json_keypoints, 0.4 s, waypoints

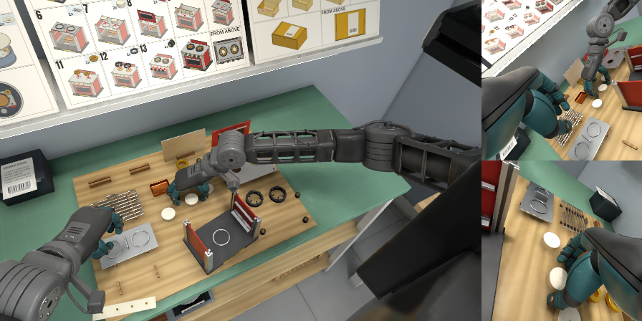R 535 36 25, 1 2 -100, 43 90 2, 54, tips 15 12 125, 23 82 126, 6 81 125, -10 40 66. L 435 251 210, 20 -17 -96, -74 62 -26, 15, tips 15 -32 124, 24 -62 125, 7 -62 125, -10 -40 66. Base. Camera 113 222 798, 48 -39 -79, -55 -83 9
{"right": {"points": [533.9, 34.0, 145.2, 519.5, 2.6, 24.4, 551.5, 69.7, 26.1], "thumb": [14.7, 12.1, 124.5], "index": [23.5, 81.6, 125.7], "middle": [6.1, 81.2, 125.5], "ring": [-9.9, 39.8, 65.6]}, "left": {"points": [410.8, 271.7, 326.2, 421.5, 262.1, 205.8, 447.6, 240.0, 215.0], "thumb": [14.6, -31.6, 124.4], "index": [23.7, -61.7, 125.3], "middle": [6.6, -62.2, 125.5], "ring": [-9.8, -40.3, 65.6]}, "base": [0.0, 0.0, 0.000]}

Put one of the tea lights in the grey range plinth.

{"right": {"points": [533.5, 34.4, 144.3, 521.3, 7.4, 23.6, 549.0, 65.6, 25.0], "thumb": [14.7, 17.1, 124.5], "index": [23.5, 76.6, 125.7], "middle": [6.1, 76.3, 125.5], "ring": [-9.9, 39.8, 65.7]}, "left": {"points": [411.0, 271.4, 326.3, 421.7, 261.9, 205.8, 447.9, 239.7, 215.1], "thumb": [14.5, -31.4, 124.4], "index": [23.8, -60.9, 125.5], "middle": [6.5, -62.3, 125.5], "ring": [-9.8, -40.4, 65.7]}, "base": [0.0, 0.1, 0.000]}
